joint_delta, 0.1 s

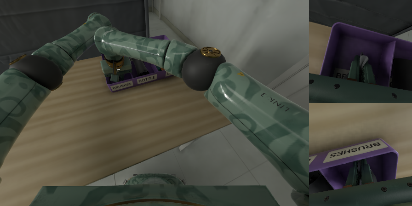R joints 103 -19 -90 45 109 -92 72, 592 167 25, 15 14 -98, -36 93 8, 6. L joints 97 16 -70 40 78 -84 -109, 801 241 28, 44 11 -89, 36 -93 6, 7. Torso joints 165. Base. Head 0 57. Camera 220 0 401, 54 0 -84, 0 -100 0

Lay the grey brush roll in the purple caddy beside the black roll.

R500502500504501499502540 L501501501502501497501539 B500500500 E499500
